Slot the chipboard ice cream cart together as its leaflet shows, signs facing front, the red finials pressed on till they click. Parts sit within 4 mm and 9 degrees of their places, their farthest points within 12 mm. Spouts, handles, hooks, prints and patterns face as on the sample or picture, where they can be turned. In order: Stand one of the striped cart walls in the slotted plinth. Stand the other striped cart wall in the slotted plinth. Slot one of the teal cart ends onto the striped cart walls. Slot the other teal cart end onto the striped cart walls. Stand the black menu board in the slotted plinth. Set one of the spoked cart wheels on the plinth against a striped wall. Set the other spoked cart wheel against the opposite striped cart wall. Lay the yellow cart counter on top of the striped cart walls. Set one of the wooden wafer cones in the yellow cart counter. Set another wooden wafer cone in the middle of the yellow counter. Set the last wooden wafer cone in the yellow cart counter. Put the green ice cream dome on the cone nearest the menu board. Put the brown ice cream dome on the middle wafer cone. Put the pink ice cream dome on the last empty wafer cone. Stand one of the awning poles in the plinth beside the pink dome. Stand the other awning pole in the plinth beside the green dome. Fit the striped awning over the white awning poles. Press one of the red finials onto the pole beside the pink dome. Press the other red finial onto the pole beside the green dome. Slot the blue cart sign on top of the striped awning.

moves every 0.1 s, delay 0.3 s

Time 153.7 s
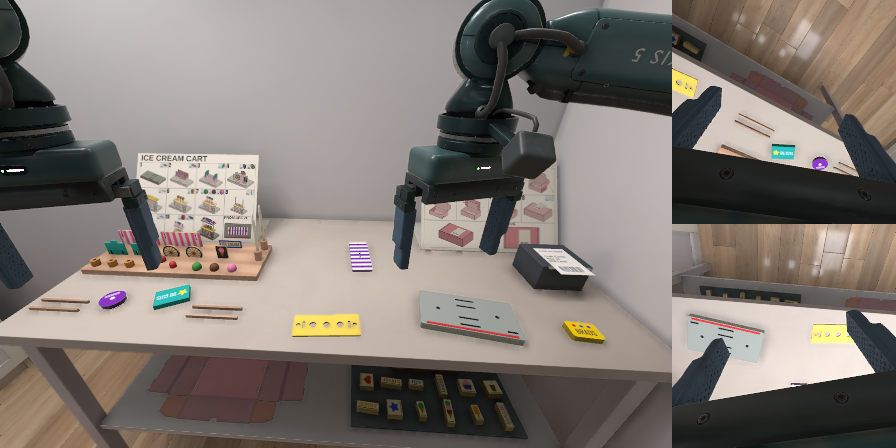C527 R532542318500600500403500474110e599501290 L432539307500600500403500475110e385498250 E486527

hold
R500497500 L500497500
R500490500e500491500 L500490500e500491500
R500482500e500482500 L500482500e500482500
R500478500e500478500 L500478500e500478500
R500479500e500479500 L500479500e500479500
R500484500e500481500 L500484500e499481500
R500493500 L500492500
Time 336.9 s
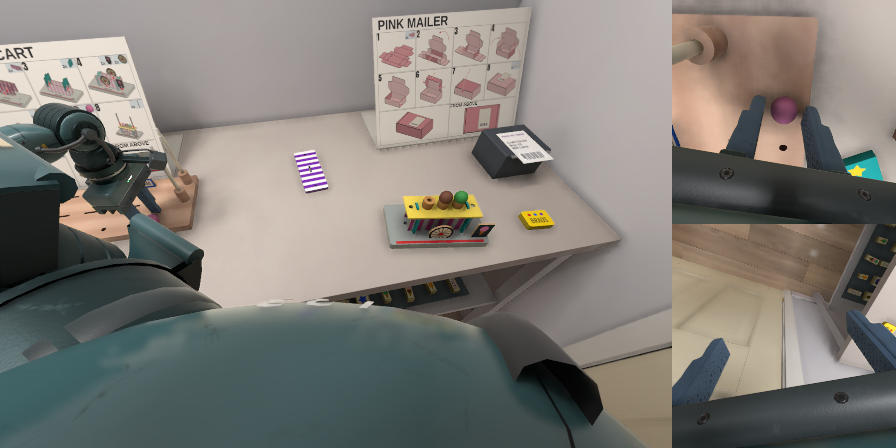C553 R608531254500600500432500574110e619506186 L397609340500600500500500400035e374543269 E531553

hold
hold
hold
L500497500
L500486500
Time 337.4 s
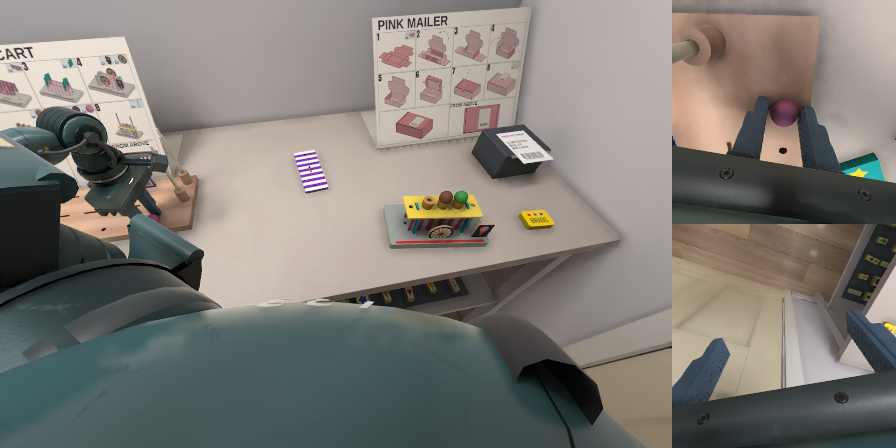C553 R608531254500600500432500574110e619506186 L397609340499600500500500400025e374543269 E531553

L501472500e500501497
L507462500e500501499
L516459500e500499505
L531471500e500497514
L545485500e501495523
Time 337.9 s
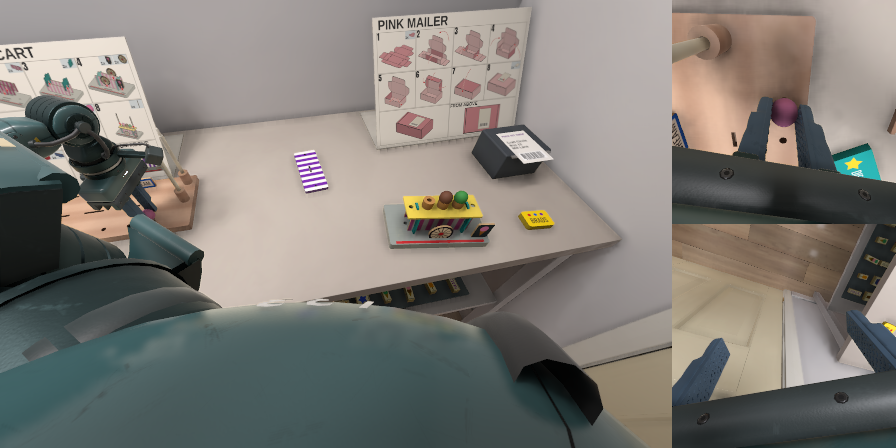C553 R608531254500600500432500574110e619506186 L397603340500600500500500400023e373543269 E531553

L552493499e503494529
L552496499e504493531
L552497499e507491536
L552497499e510491539
L553496499499500499500
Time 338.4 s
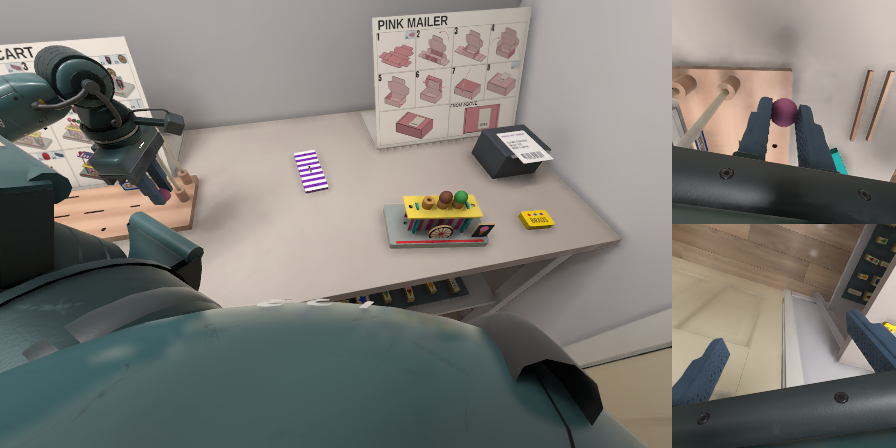C553 R608531254500600500432500574110e619506186 L416590340499600500500500400023e374541278 E531553

L552496499
L552497499
L551496499
L551496499
L552496500
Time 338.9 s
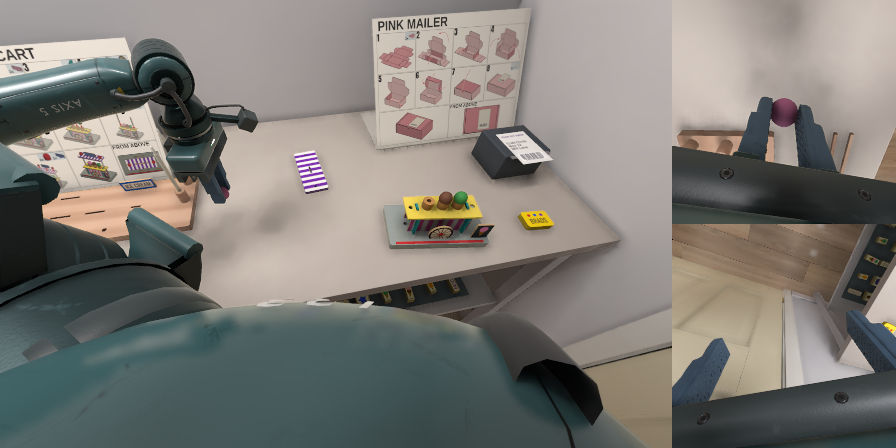C553 R608532254500600500432500574110e619506186 L445588340500600500500500400023e381535301 E531553

L551496500500499499500
L551496500
L552496500
L552497501500500500500e552487528
L552497501e552487523
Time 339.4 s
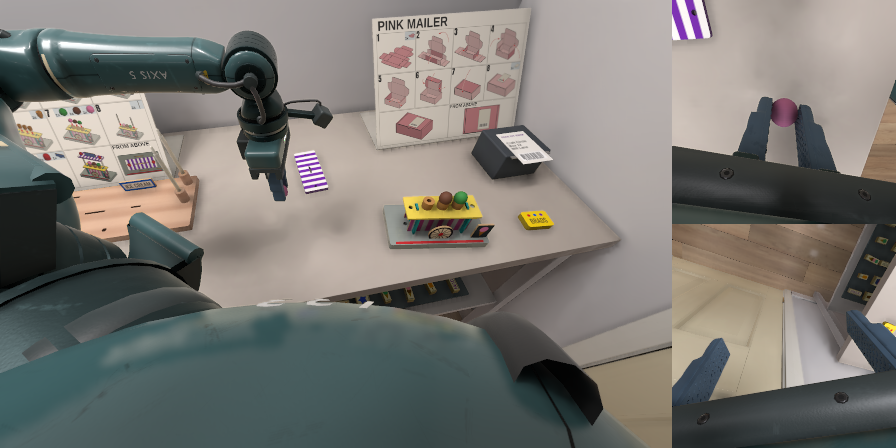C553 R608532254500600500432500574110e619506186 L474586340500600500501500400023e400526324 E531553

L552496501e551489518
L552496500
L552496500
L552496501
L552496501
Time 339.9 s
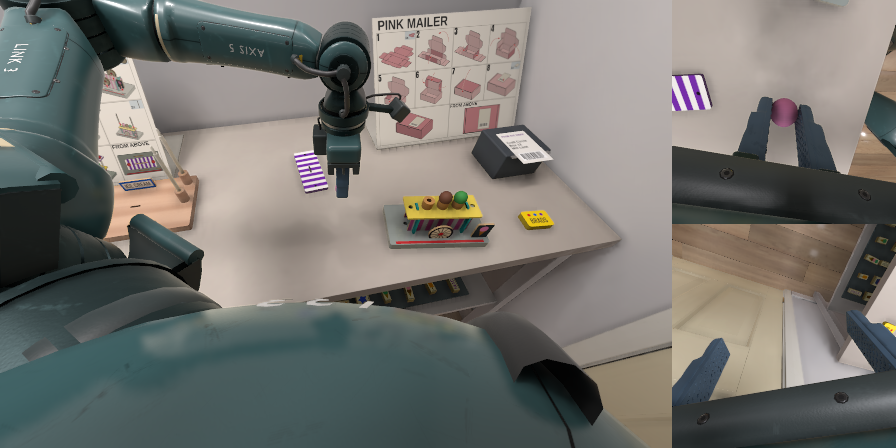C553 R608532254500600500432500574110e619506186 L502584340500600500501500400023e427519339 E531553

L552499501
L550502501
L536511501
L520518500501500499500
L508514501
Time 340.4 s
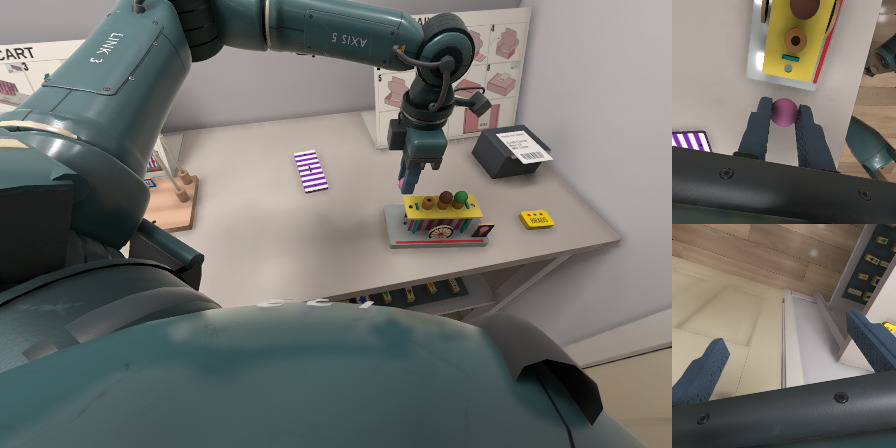C553 R608531254500600500432500574110e619506186 L531582340500600499501499400023e456518342 E531553

hold
hold
hold
hold
L500503500
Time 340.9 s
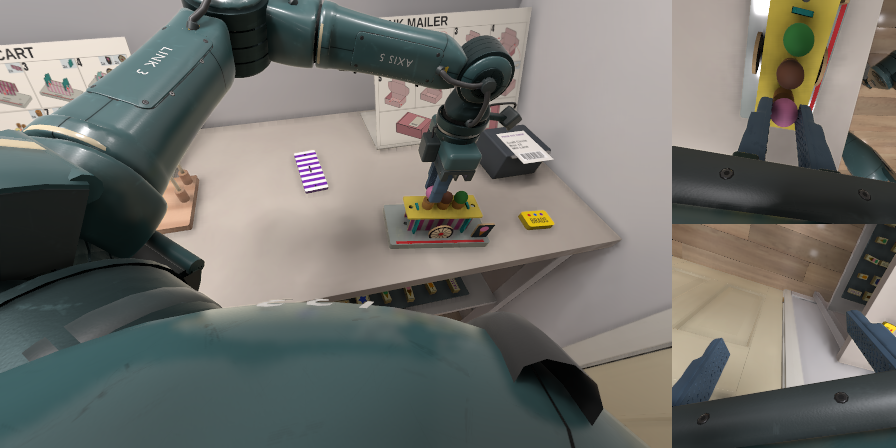C553 R608531254500600500432500574110e619506186 L542587340501600500501500400023e467522341 E531553

L500505500
L500506500
L500506500
L500507500
L499507500
L499507500
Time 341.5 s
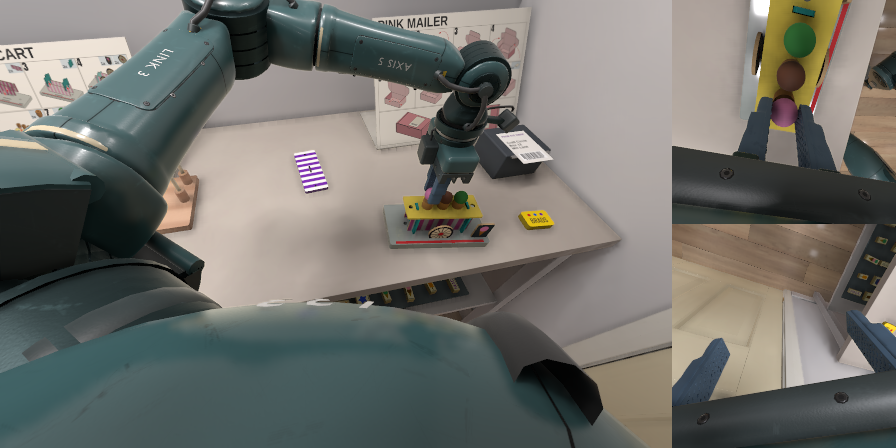C553 R608531254500600500432500574110e619506186 L542589340501600500501500400023e467523341 E531553

L499507500
L499507501500500501500
hold
hold
L499504500
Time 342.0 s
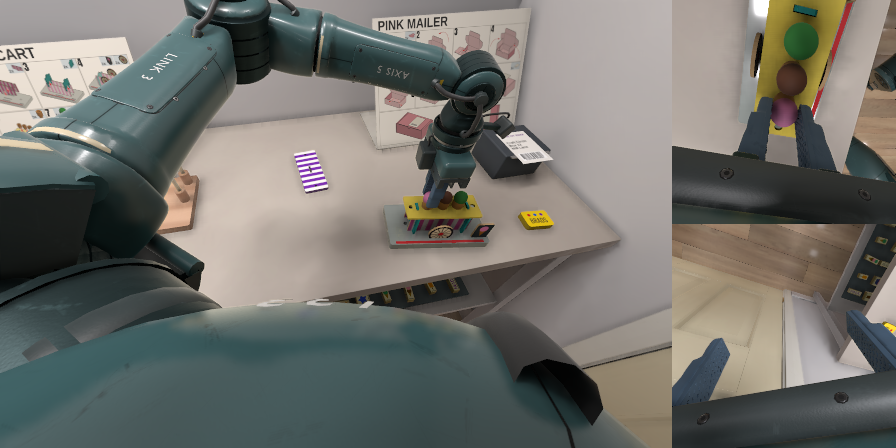C553 R608531254500600500432500574110e619506186 L542591341502600500501500400023e467524341 E531553

L500501500500500500513
hold
hold
hold
L500497500
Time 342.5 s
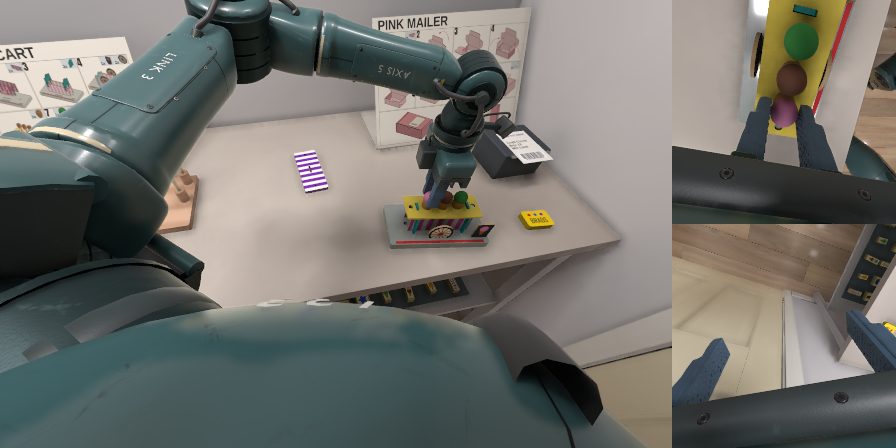C553 R608532254500600500432500574110e619506186 L542591340501600500501500400029e467524341 E531553

L499484500e499488499
L496471501500500500494
L481468503
L464472504
L452481506
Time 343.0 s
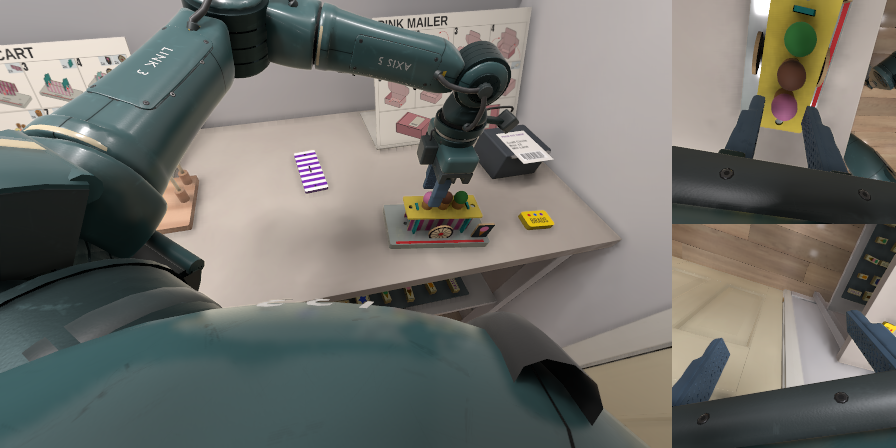C553 R608531254500600500432500574110e619506186 L542587340501600500501500400036e467522341 E531553

L447490506
L446494506
L446494506
L445494506
L445494507e449503485
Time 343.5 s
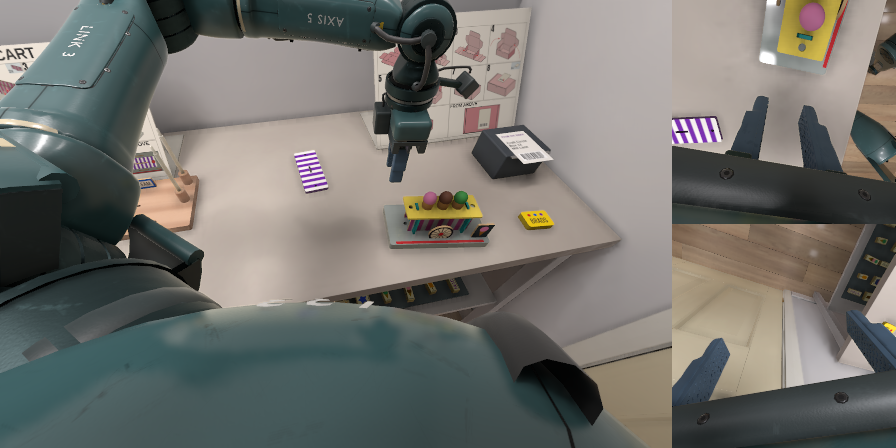C553 R608532254500600500432500574110e619506186 L520576343502600501501501400030e447516341 E531553

L445494507e450504481
L446494506e452507478
L446494507
L447495507
L446494507
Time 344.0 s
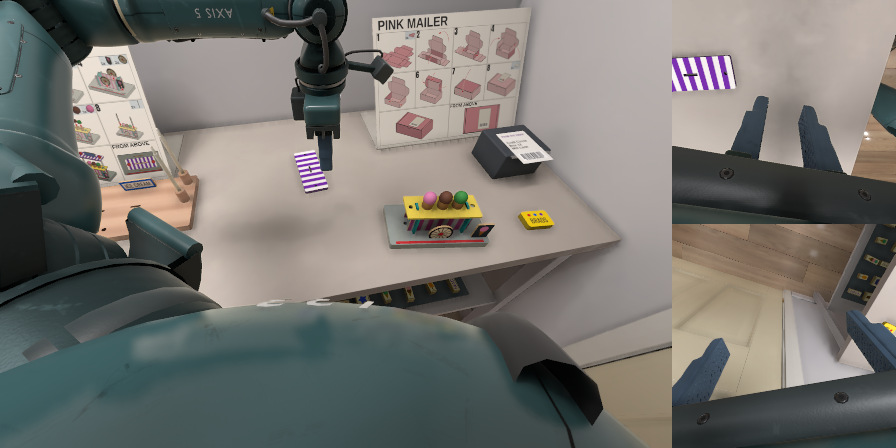C553 R608532254500600500432500574110e619506186 L489573347501600501501501400030e417518334 E531553

L445493507500501501500
L446494507
L446494508500500501500
L446494508
L446494508
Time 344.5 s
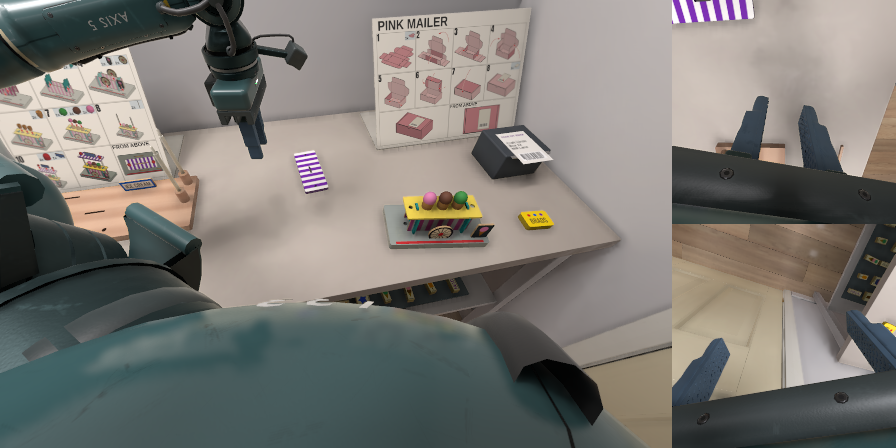C553 R608532254500600500432500574110e619506186 L459569350501600500500500400030e394525319 E531553

L446494508e485515473
L446494509e488517476
L445495509500500501500
L449498507
L462508505
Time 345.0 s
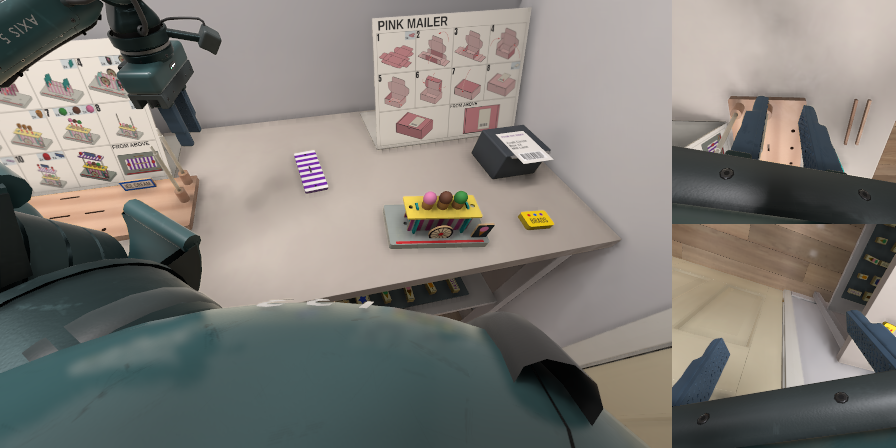C553 R608532254500600500432500574110e619506186 L429566354501600500501500400030e382534302 E531553

L476517504e495502487
L489514502501500501500e497499492
L497505501
hold
hold
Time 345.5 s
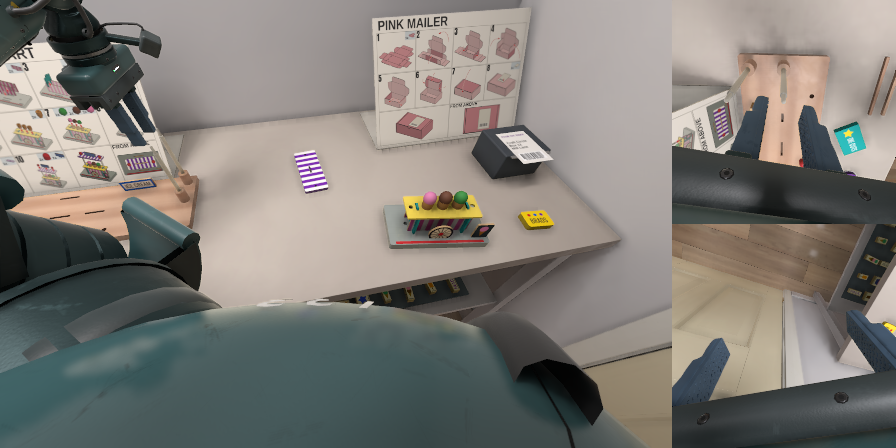C553 R608532254500600500432500574110e619506186 L408569356500600500501500400030e378539292 E531553

L501512500500500500489
L502525499
L502531499
L501531500
L501527500
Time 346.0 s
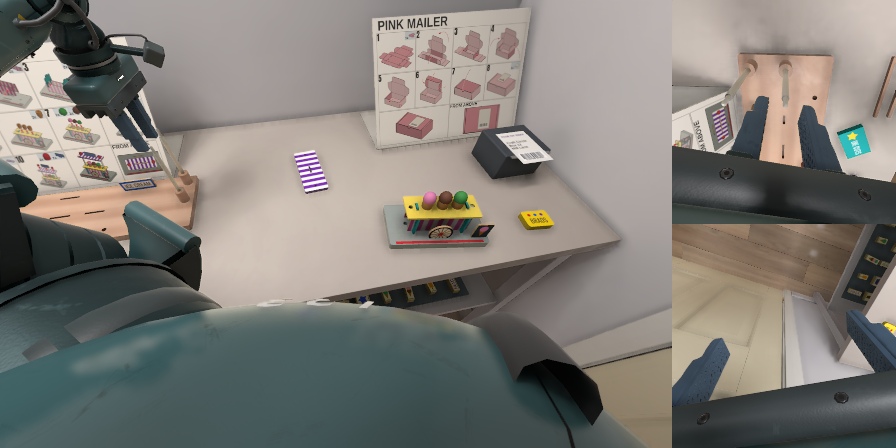C553 R608532254500600500432500574110e619506186 L408573356500600500501500400025e377539291 E531553

L500520499
L500511499
hold
hold
L500500500499500500481
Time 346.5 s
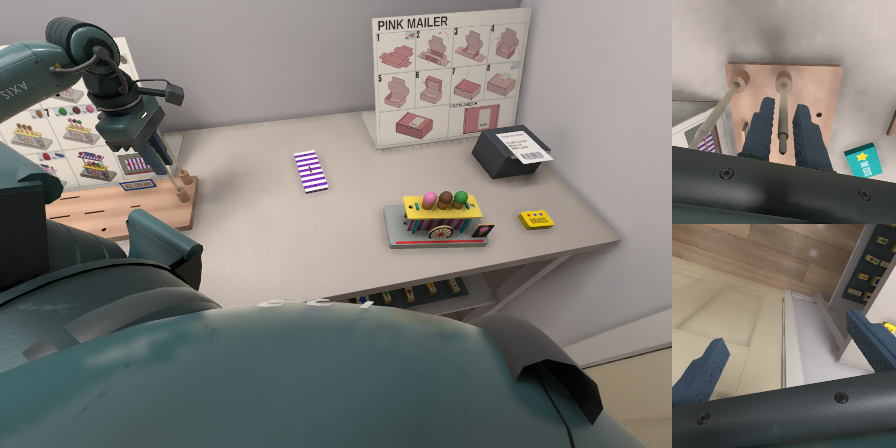C553 R608532254500600500432500574110e619506186 L408587356500600500501500400019e376538288 E531553

hold
L500500500500500500500
hold
hold
hold
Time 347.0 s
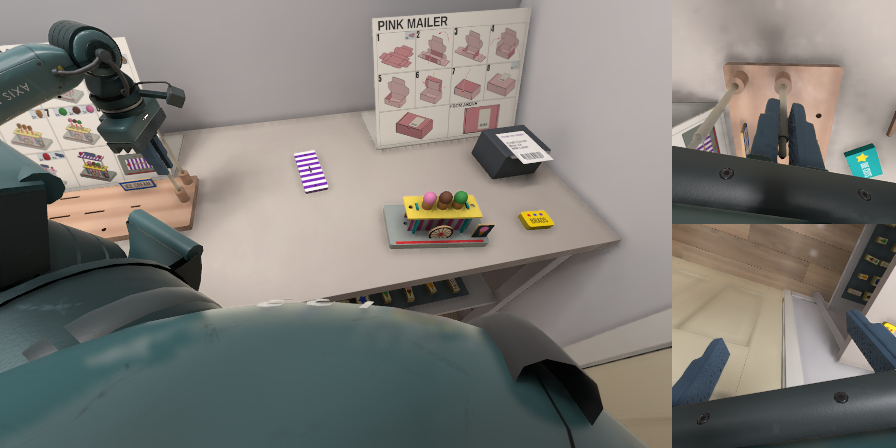C553 R608532254500600500432500574110e619506186 L409588356500600500501500400008e376538289 E531553

L500497500
L500485500
L501471500e502503505
L506459500
L515456499
L532469495
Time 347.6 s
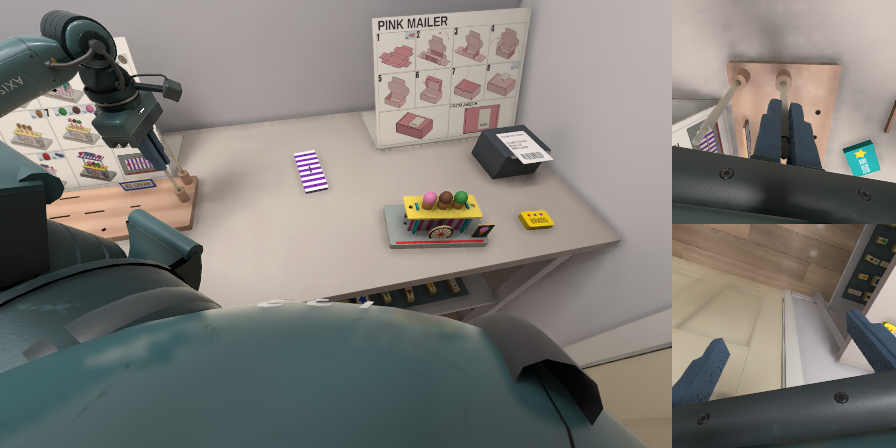C553 R608532254500600500432500574110e619506186 L409583356500600500501500400007e376538289 E531553

L546486493
L553495492
L554498492
L554499492
L554498492
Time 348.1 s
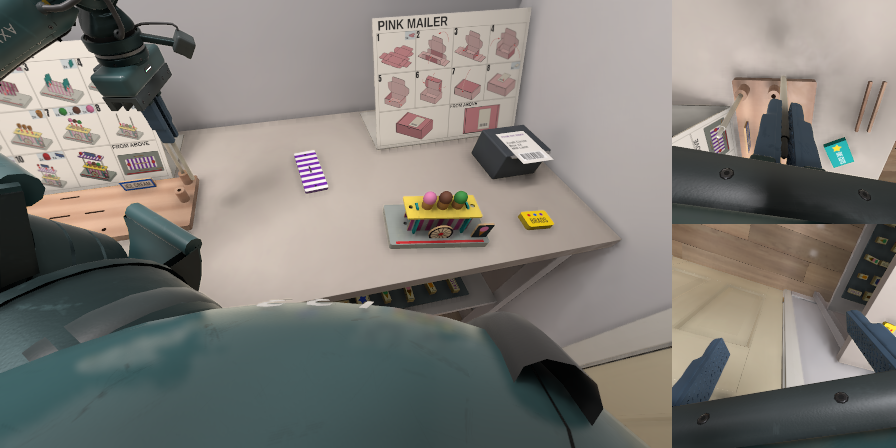C553 R608532254500600500432500574110e619506186 L425568354499600500501500400007e379536297 E531553

L554498492499500500500
L553498492
L553498492e531482532
L553498493e533481530
L553498493e537483529
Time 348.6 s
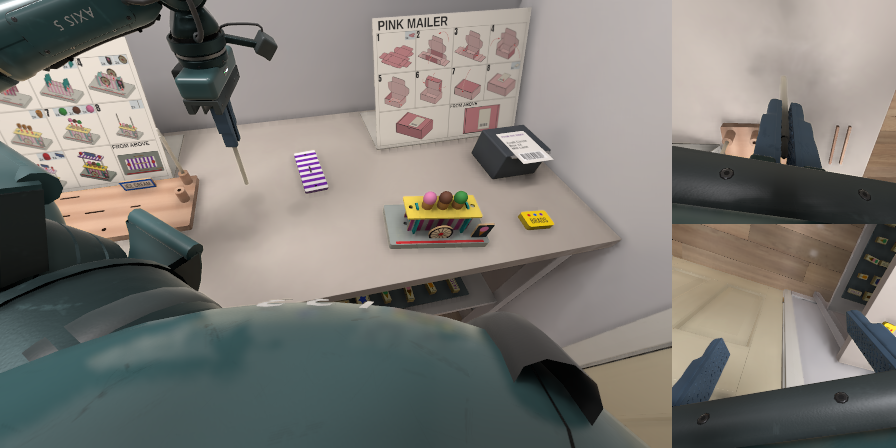C553 R608532254500600500432500574110e619506186 L454566350499600500500500400007e389528313 E531553

L554498492e542485528
L554498493e544485525
L554498493
L554498493
L553498493
